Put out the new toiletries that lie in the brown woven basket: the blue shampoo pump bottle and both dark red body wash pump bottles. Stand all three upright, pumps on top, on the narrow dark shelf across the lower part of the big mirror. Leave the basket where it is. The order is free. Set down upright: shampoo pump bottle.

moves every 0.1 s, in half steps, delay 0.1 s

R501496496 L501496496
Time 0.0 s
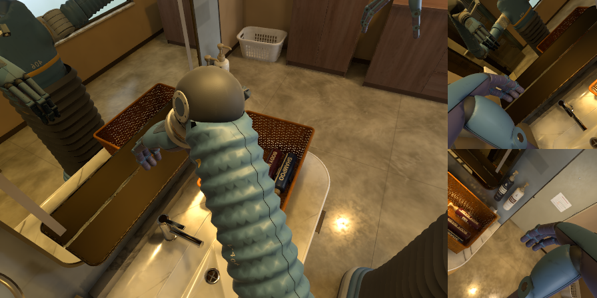C548 R624594446500600500412500548116t515473639i523611642m506611642r489611637e739600489 L479603331500600500588500452116t515527639i523389642m506389642r490388637e542622230

R497502497t500503501i500496500m500496500r500496500 L503500497500502500500t500497501i500504500m500504500r500504500
R489514496t500506502i500493500m500493500r500493500 L503504497500508500500t500494502i500507500m500507500r500507500
R473532493t500509502i500490500m500490500r500490500 L504514495500516500500t500491502i500510500m500510500r500510500
R456550491t500510501i500490500m500490500r500490500 L503522491498524499500t500492501i500505500m500505500r500505500
R443566489t500509503i500490500m500489500r500490500 L504530489498530499500t500494500i500505500m500505500r500505500
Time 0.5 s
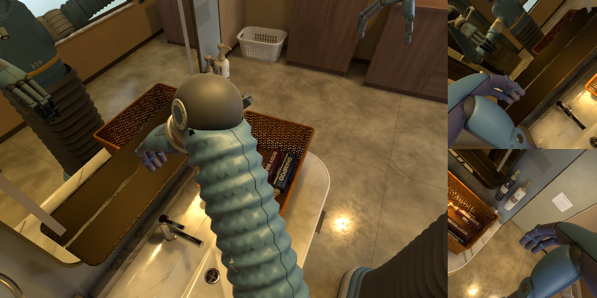C548 R618601446500600500412500548102t515483641i523600642m506600642r490601637e736602490 L480606331500600499582499442104t515517641i523399642m506399642r490398637e542625228

R436576489501498503500t500509501i500490500m500489500r500490500 L504534489498534499500t500496501m500502500r500504500
R434580488t500508500i500489500m500489500r500489500e462518506 L506534487498536499500t500487503i500509501m500505500
R434580488i500495500m500495500r500495500e454514503 L506534487498536499500t499500500i500502500m500502500
R434580488t500504499i500495500m500496500r500495500e448518503 L506534487496536499500t500496500i500502500
R434580490t499503502i500499500m500499500e446520503 L508536490496536499500t500507498i500497499
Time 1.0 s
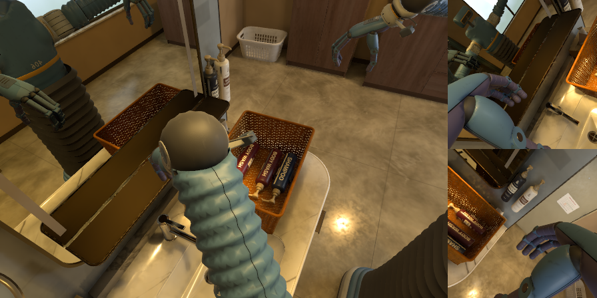C548 R600623443500600500412500548080t515492644i523587642m506587642r490588637e725606491 L481616328500600496558497419092t515511642i523404642m506403642r490402637e543632223

R434580490501498503500t500508502i500494500m500497500e445518500 L508536490498536499500t500504499
R434580490t500497499i500499500m500499500 L506534489498536499500
R434580488t500498497m500499500 L506534487496538499500
R434580490 L508536490496538499500
R434580490501500503500 L508536490498536499500
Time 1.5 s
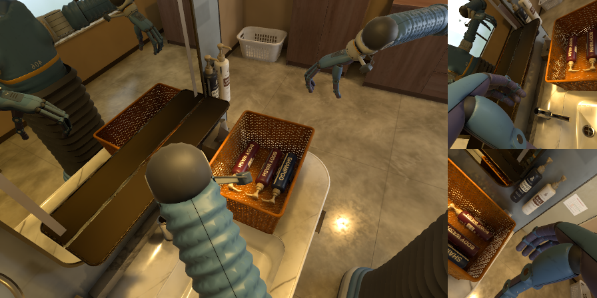C548 R581645441499600501412499547077t515493642i523585642m506585642r490586637e710612491 L482627325498600494527494404097t515514641i523402642m506403642r490402637e543639221

R434580490t500503500 L508534490498536499500
R436580490501498503500t500504502i500497500m500498500e437528491 L508534490496536499500e501518503
R436578490t500515503i499491499m500495499e440530490 L508534490496536499500e500516506
R436580490t500501500i500501500m500501500e434532488 L508534490496536499500e500518506
R434580490t500503500i500501500m500501500e433534485 L508536490496536499500
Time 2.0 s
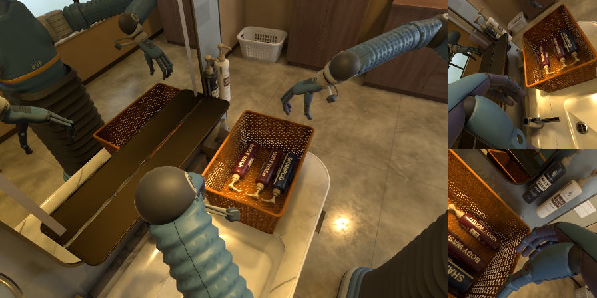C548 R563668438499600501411498546062t515504644i522579642m506582642r490586637e693619489 L483637322496600492493492401097t515514641i523402642m506403642r490402637e544644220

R436578490501500503500t500494498i501506500m500503500 L510534491496536499500
R436580490t500497499m500501500 L509536493498536499500
R440578484501498503500i500502500 L507534492498536499500
R446574473 L508532490496536499500
R454568461 L510534491496536499500
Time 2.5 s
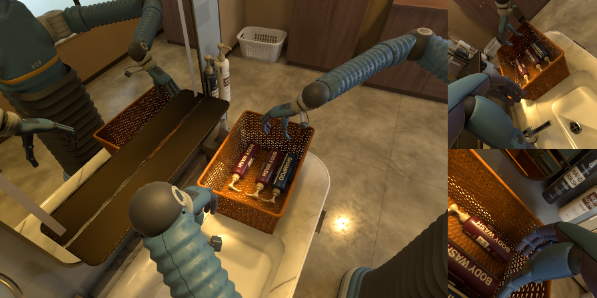C548 R545690434498600502411497545072t515499642i523585642m506585642r490586637e676628484 L484648320494599491460489409097t515514641i523402642m506403642r490402637e544649222

R464566452 L509534493496538499500
R475562455 L509532493496536501500
R486558468 L509528493496532501500e497498509
R494546481499500502500e477524488 L508522494498524499500e497488501
R500530494 L506512496498516499500e497486503
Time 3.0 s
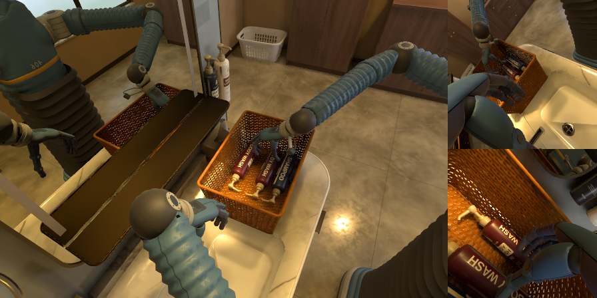C548 R538707424498600502411497545072t515499642i523585642m506585642r490586637e666637479 L485657317492599491434487426097t515514641i523402642m506403642r490402637e544650222

R502512501 L504504499500508500500e499494504
hold
L504496501500500500500
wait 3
R504496499
R506494500 L506494502
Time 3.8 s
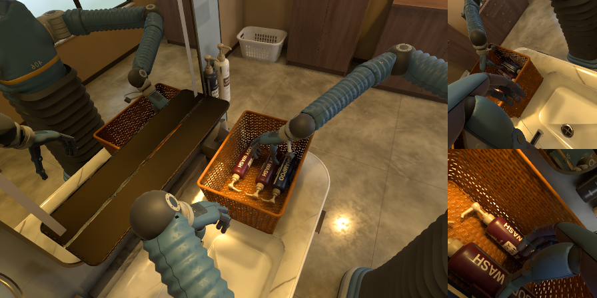C548 R538709424497600502411497545072t515499642i523585642m506585642r490586637e665637479 L485658317491599491432487428097t515514641i523402642m506403642r490402637e544649222

R506494502 L506492502
hold
hold
hold
R502516501
R503536503
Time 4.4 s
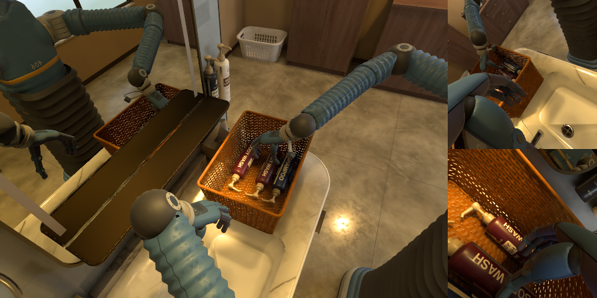C548 R538709424497600502411496545072t515499642i523585642m506585642r490586637e666638479 L486658317491599491432487428097t515514641i523402642m506403642r490402637e544648222

R503546503
R501540504
R492524506
R484508509
R479500512
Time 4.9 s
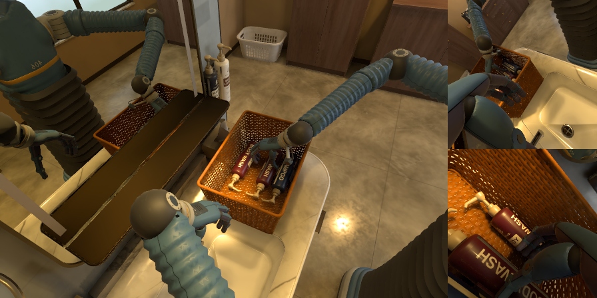C548 R537719425497600502411497545074t514496642i523585642m506585642r490586637e664642478 L486658317491599491432487428097t515514641i523402642m506403642r490402637e544648222

R481502512
R504506501t501503501
R527510490t501504501
R526520492t501504501
R511528498t501505501
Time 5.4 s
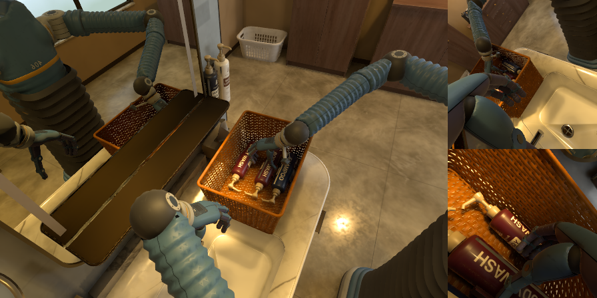C548 R537720425498600501411497545075t515495642i523585642m506585642r490586637e665644478 L485658317491599491432487428097t515514641i523402642m506403642r490402637e544649222

R504532501t501505501
R502536501
R501524503
R503510503 L504496501
Rt500501500
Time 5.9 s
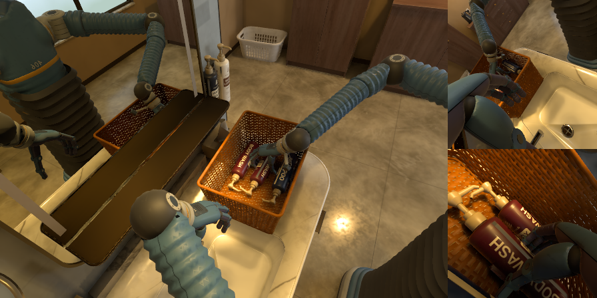C548 R538727425497600502411497545071t516499643i523585642m506584642r490586637e664647478 L485658317491599491432487428097t515514641i523402642m506403642r490402637e544649222

hold
Ri500498500m500499500r500498500
Rt499500500i500495500m500495500r500495500
Rr500495500
Ri500500501m500501500r500495500
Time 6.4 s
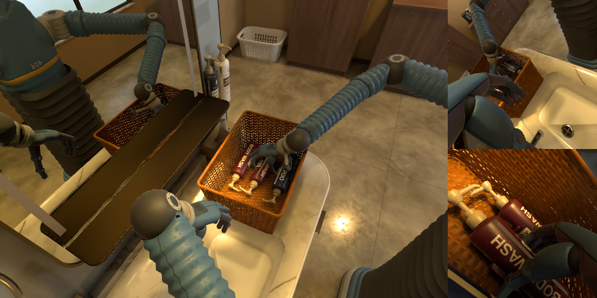C548 R538727425497600502411497545069t516498642i523583642m506582642r490583637e664647478 L486658317491599491432487428097t515514641i523402642m506403642r490402637e544649222

Rt500514503i500495500m500499500r500499500
Rt500528504i499487498m500495499r500498500
Rt500537503i499482496m500490498r500495499
R502498501t501533503i499482496r500493499
Rt501533502i498479496m500488498
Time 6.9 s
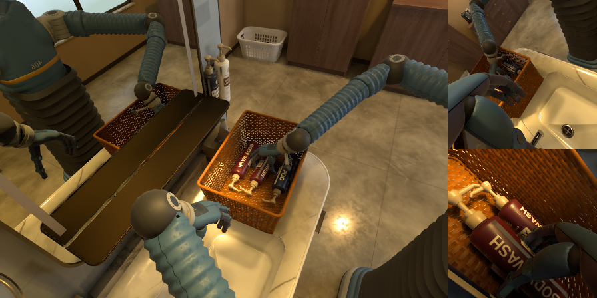C548 R538727425497600502411497545062t515504644i523581642m506581642r489582637e664647478 L486658317491599491432487428097t515514641i523402642m506403642r490402637e544649222

Rr500493499
hold
R502496501i499480496
R502486501 L504496501499506502500
R502470501 L504496501499510502500
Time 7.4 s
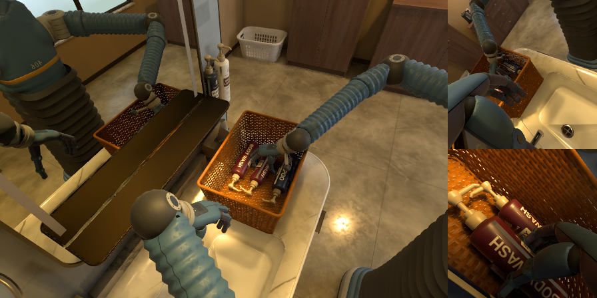C548 R538727425497600502411497545060t515505644i523580642m506580642r489581637e664647478 L486658317491599491431487429097t515514641i523402642m506403642r490402637e544649222

R502442501 L504494501499518502500e496484511
R503414499499502502500 L504494499499526502500e494470513
R499396497499504504500 L507492498499532502500e497466509
R492392493497504509500 L506496500499536502500e495466515
R483396488493508514500 L504496499499538504500e495464515
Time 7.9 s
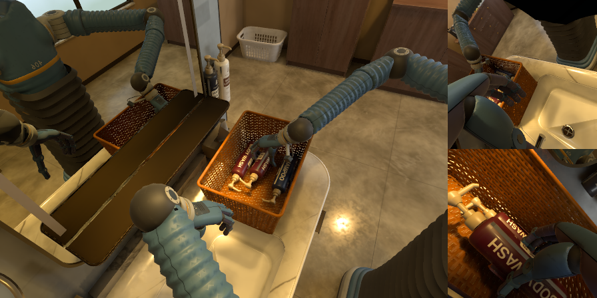C548 R537709425495600501412495547060t515505645i523580642m506580642r489581637e666637479 L486658317488599493417486446097t515514641i523402642m506403642r490402637e543641223

R476406483489512519500 L504498501499538504500e497468514
R470406481487516525500 L504494501501536503500e497470514
R467406478486518529500 L504494499499536502500e497466516
R468408476485518531500t502531501r500494499 L504494499499536504500e496468518
R468414476486518529500 L504496499499536504500e496468518
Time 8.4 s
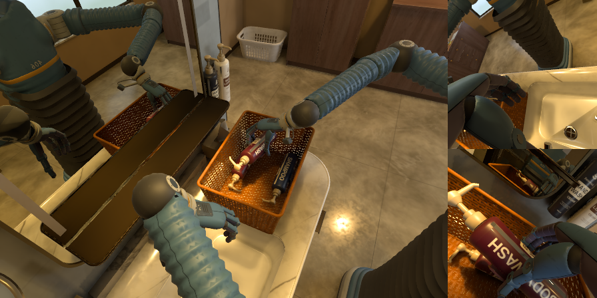C548 R528684419474596492421483559060t515505644i523580642m506580642r489581637e664634478 L486658317483599498404483478097t515514641i523402642m506403642r490402637e543632224

R467410478486518529500 L503494499499536502500e497466516
R467414478486518529500 L503496499499536502500e498468518
R465418477485516531500 L504494499499536504500e499466516
R468428476486516529500 L504496499499536504500e502462511
R470430477486518529500 L504494499501536504500e502454511
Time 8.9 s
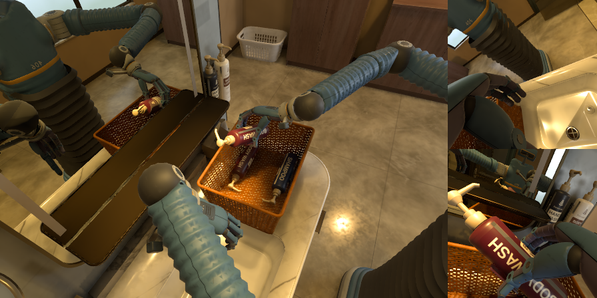C548 R516663412447584486438473574060t515505644i523580642m506580642r489580637e659633475 L486658317481598503403481511097t515514641i523402642m506403642r490402637e543622226

R470436477486518529500 L504494499499536502500e504456514
R468442476485518531500 L504496499499534502500e500468517
R467442478485518531500 L502494501499530502500e501474515
R467442474486518529500t503530502 L504496501499522502500e499482515
R468442476486518529500 L504494501499514502500e500486513
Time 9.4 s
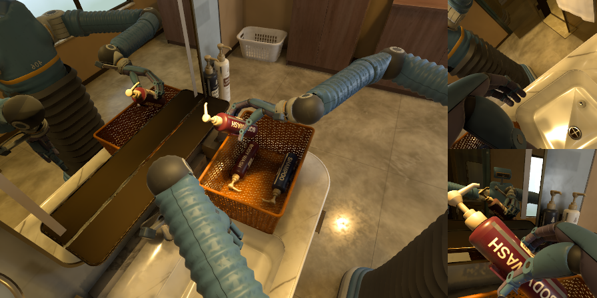C548 R505646406425565487459470586060t515505644i523580642m506580642r489580637e650636468 L485657317481598509411479540097t515514641i523402642m506403642r490402637e545612226

R469440474485518531500
R467442474486518529500e456464462
R467442474486518529500e457410458
R466438476486518529500e463388453
R469444474486518529500e460402444
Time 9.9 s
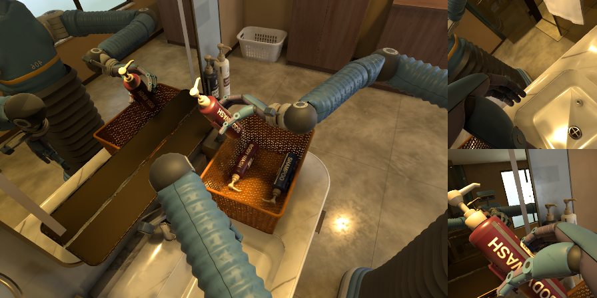C548 R494631399409540493482475595060t516505644i523580642m506580642r489580637e639622458 L485657317481598510413478544097t515514641i523402642m506403642r490402637e545612227

R465438477486518529500e456418436 L504494501
R465446479486518527500e454436431
R460458486486518527500e453454429
R452472498487516525500e453468429
R445490513488516523500e453482429
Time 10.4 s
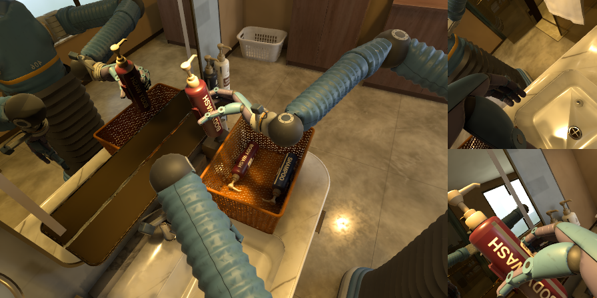C548 R482617395401515505503486599060t516505644i523580642m506580642r489580637e629605442 L485658317481598510413479544097t515514641i523402642m506403642r490402637e545611227

R443508525489514519500e456500436
R446518528490510518500e457512441
R459524526494508513500e466516452
R475524517497506508500t501529501e473520463
R490518509e481514474
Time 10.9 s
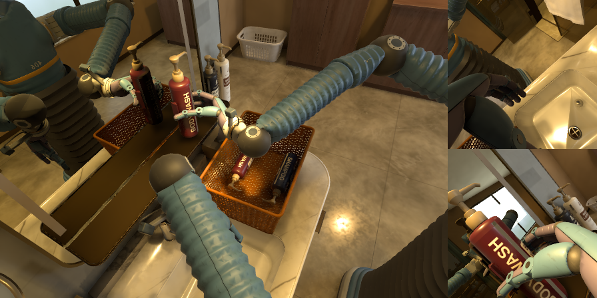C548 R468621401401500514514495599060t516505644i523580642m506580642r489580637e620605429 L485658317481598510413479544097t515514641i523402642m506403642r490402637e545611227

R498512506e488506481
Re489502483
hold
hold
hold
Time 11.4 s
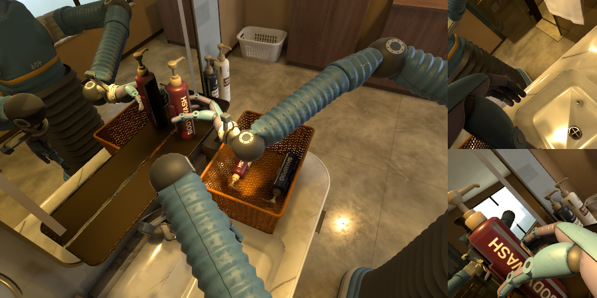C548 R466624402401499515515496599060t515505644i523580642m506580642r489580637e620604428 L486657317481598510413478544097t515514641i523402642m506403642r490402637e545611227

R504496501
R504498501501500498500e493498485
R504500501e494490481
R504500499501500498500e494490481
R506502500t503529502i499481496m499490497r501494500e493496485
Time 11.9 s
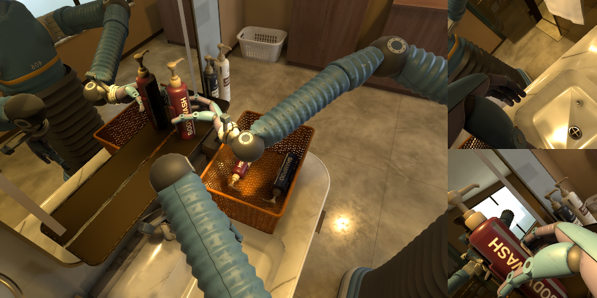C548 R466625402401500515515495599060t515505644i523580642m506580642r489580637e620601426 L485658317481598510413479544097t515514641i523402642m506403642r490402637e545611227

R504500501501500498500e492502487
R504502501
R504506501
R504494501
hold
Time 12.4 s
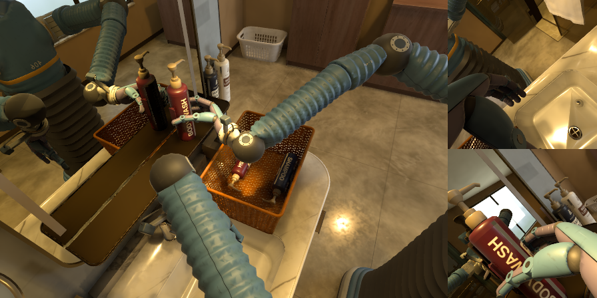C548 R466626402401501515515494599060t517505644i523580642m505579642r490580638e620600426 L486657317481598510413478544097t515514641i523402642m506403642r490402637e545611227

hold
hold
Rt500528502r500494499
hold
R504496501t500515502i499490499m500495499r500497499
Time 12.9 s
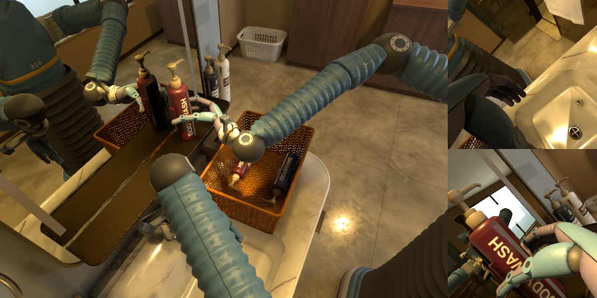C548 R466625402401501515515495599060t516505644i523580642m505579642r489580638e620600426 L485658317481598510413478544097t515514641i523402642m506403642r490402637e545611227

Rt501501500i500499500m500499500r500499500
R504496501498502499500t501500500i500501500m500501500r500501500
Rt501500500
R504496499500502500500i500501500m500501500r500501500
Rt500501500m500501500r500501500
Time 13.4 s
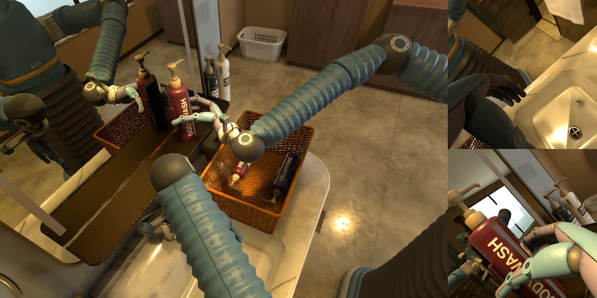C548 R466625402401502516516495599066t516501643i523582642m505581642r489581638e619600425 L485658317481598510413478544097t515514641i523402642m506403642r490402637e545611227

R506496500t500498500i500504500m500504500r500505500
R511496499t500492499i500508500m500508500r500509499 L504494501
R526496498t499488498i500511500m500510500r500510499
R547494497500498500500t499488501i500510500m501510500r500510500
R570494494t499493499i500507499m501508499r500508500
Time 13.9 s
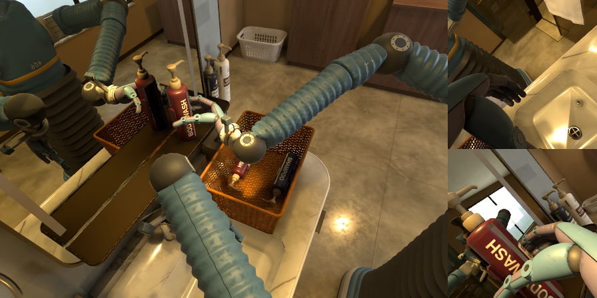C548 R470626401401502516516495599086t516491642i523592643m505591642r489592637e622598428 L485657317481598510413479544097t515514641i523402642m506403642r490402637e545611227

R590492491499498502500t500495498
R601490495i500501500m500502500
R601486501
R587484507e539468533
R563488509e530456510
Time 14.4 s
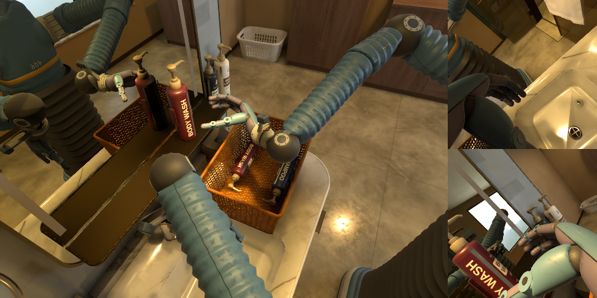C548 R493624400401501515515495599096t515486642i523597642m506597642r489598637e634590441 L486657317481598510413478544097t515514641i523402642m506403642r490402637e545611227

R538490507e516462495
R518494504e503484492
hold
hold
L504496501
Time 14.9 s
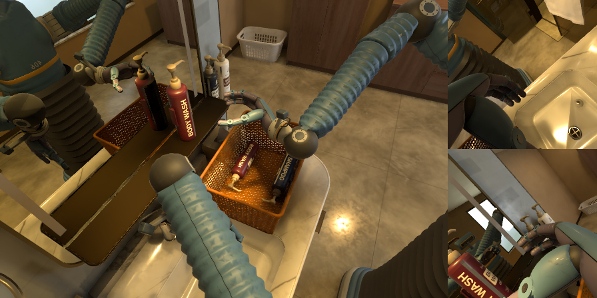C548 R500623401401501515515495599097t515485641i523597642m506597642r489598637e637584441 L485657317481598510413479544097t515514641i523402642m506403642r490402637e545611227

R508494503501498498500 L506496506
R514494507502496494500 L511496517e500482517
R526494517504492489500 L519500538e501462534
R539494528507486481500 L527500562e499460552
R549494536509482474500 L535504582e494476566
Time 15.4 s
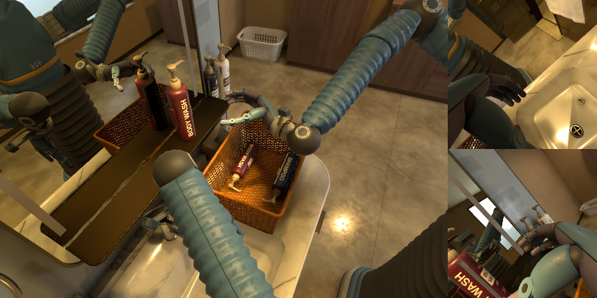C548 R503623403401507511510492599097t515485641i523597642m506597642r489598637e645580446 L488658323481598510413479544097t515514641i523402642m506403642r490402637e545604233

R553494537510480472500 L541506595e490496573
R551494535510480472500 L542510599e488506578
R550494534510480472500 L540514598e489510581
R550496534510480470500 L539516596e493508582
R551502535510480470500 L539520596e494514585
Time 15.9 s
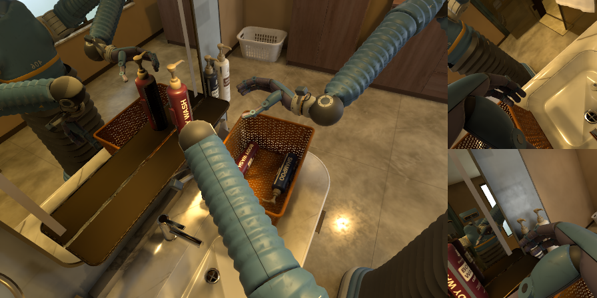C548 R516624412405532495489483598097t515485641i523597642m506597642r489598637e666571458 L498662348481598509413479544097t515514641i523402642m506403642r490402637e543603251

R553508537510480472500 L539526596e496518585
R552514539510480472500 L539528596e497522588
R551518537510480470500e563500532 L539528594e502520587
R551520535510480470500e558520541 L540532592e503522588
R549520536510480470500e553526542 L538534592e507524589
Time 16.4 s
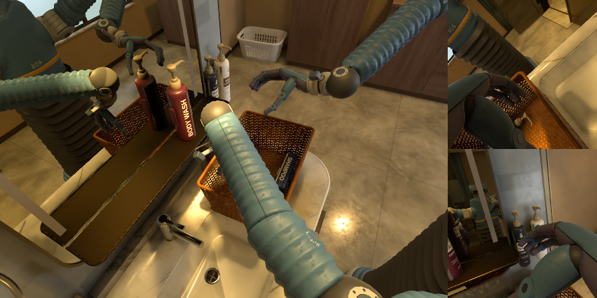C548 R529629420418555484468480593097t515485641i523597642m506597642r489598637e681568465 L507669372481598509413479544097t515514641i523402642m506403642r490402637e543606268

R547520535510478470500e550528539 L537538589e509528590
R548522532510478470500e546516526 L536544585e512536589
R548520532510480470500e541518523 L534546584e514538587
R547518529510480470500e535520523 L533548581e517538591
R545522530510480470500e530516519 L533550581e521542592
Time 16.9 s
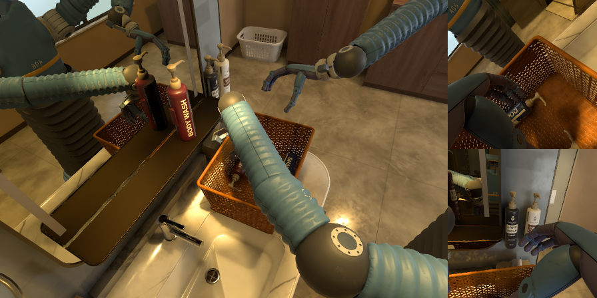C548 R545637430443579476445485582097t515485641i523597642m506597642r489598637e699574475 L517682399481598509413479544097t515514641i523402642m506403642r490402637e547614295

R545520530510480472500e525524519 L533550581e527544594
R546522531510480470500e523528520 L531554583e532546596
R546524531510478470500e517516512 L529554580e537550595
R545520528512478470500 L527552575e539558590
R546522526512480470500 L522556558
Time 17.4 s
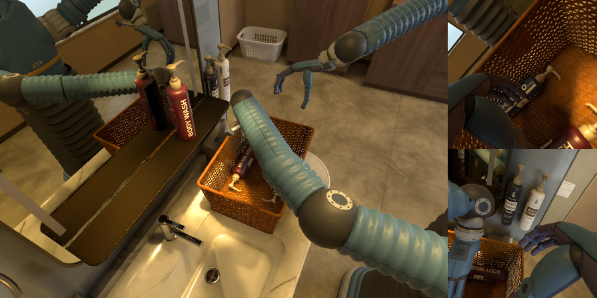C548 R558645439471593476427496568097t515485641i523597642m506597642r489598637e707577478 L525697422481598509413479544097t515514641i523402642m506403642r490402637e555626318

R544524526510480470500e504526514 L516554539
R543522528510480470500e502538520 L509544522
R545526528510480470500e501530515 L506532508
R545524528512480470500 L503518499
R544522526512480472500 L501504496
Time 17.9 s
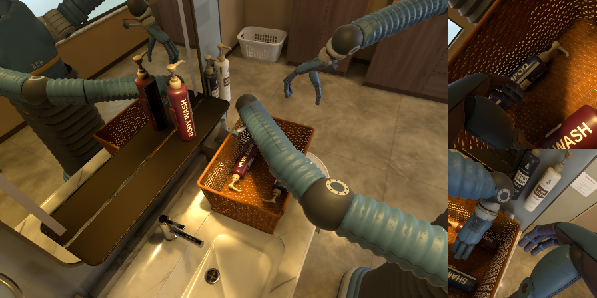C548 R572653448502598482417511554097t515485641i523597642m506597642r489598637e709583481 L528710430481598509413479544097t515514641i523402642m506403642r490402637e558633325

R538518519508482475500
R527514514506488483500
R516506510504494489500
hold
hold
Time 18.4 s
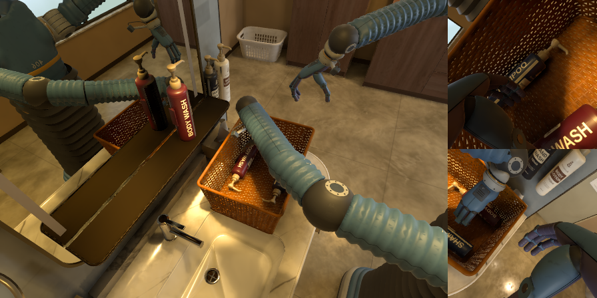C548 R581657454520597489414523545097t515485641i523597642m506597642r489598637e709584482 L528711430481598510413478544097t515514641i523402642m506403642r490402637e558634325

hold
hold
hold
R500496494 L500496494
R499496491
L500496494
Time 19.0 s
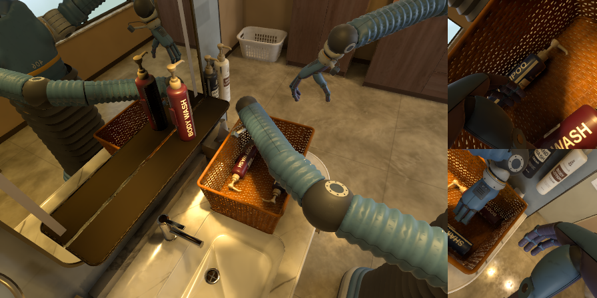C548 R580657453520597490414523545097t515485641i523597642m506597642r489598637e709583482 L528711430481598510413478544097t515514641i523402642m506403642r490402637e558634325

hold
hold
hold
L488518504
L475540512
L471554515500502500500e542576557
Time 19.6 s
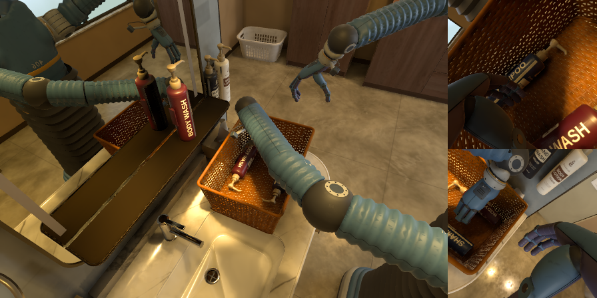C548 R580657453520597490414523545097t515485641i523597642m506597642r489598637e709583482 L526714430481598510413479544097t515514641i523402642m506403642r490402637e560638328

L476546513e541576552
L498528499499500497500e527550533
L520502486498500495500
L531494479496500492500
L533494478495500490500
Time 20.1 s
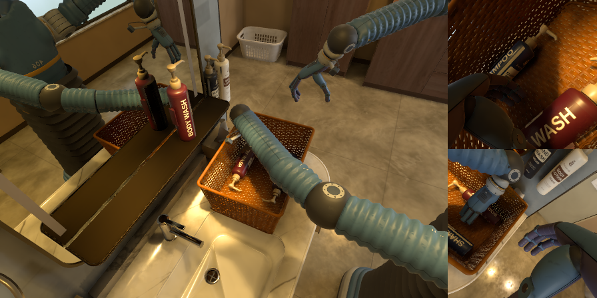C548 R580657453520597490414523545097t515485641i523597642m506597642r489598637e708583482 L525721432484598508413482545099t515517641i523402642m506403642r490402637e562647330

R499498497 L534496480495500490500t500497500
L529496485495500490500
L503498499495500490500t500496501
L480504510495500490500t501496501
R503496499 L483512507
